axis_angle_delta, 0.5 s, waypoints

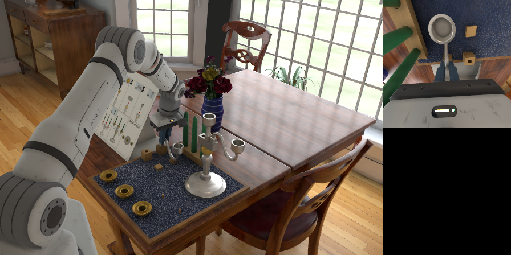R 507 516 77, -6 20 -98, -97 -26 0, 10. Base. Camera 109 -573 787, 37 79 -49, 91 -41 3

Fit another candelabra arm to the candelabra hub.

position: 0.0 -0.6 4.3; rotation: 0.00 0.01 -1.00 8.0; gripper: 0.0
